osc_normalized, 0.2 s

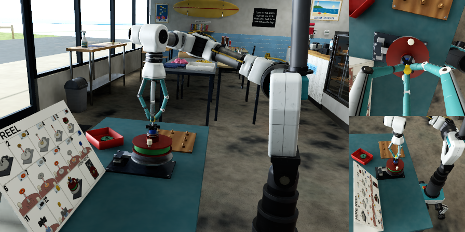R 486 46 207, 0 0 -100, -98 17 0, 13, tips 0 -11 198, 12 8 199, -12 7 199. Base. Camera 105 1030 540, 28 -92 -29, -95 -30 5

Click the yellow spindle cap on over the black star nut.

[0.001, 0.002, -0.026, 0.000, 0.000, 0.000, 1.00, 0.000, 0.000, 0.000, 0.000, 0.000, 0.000, 0.000, 0.000, 0.000, 0.000, 0.000, 0.000]
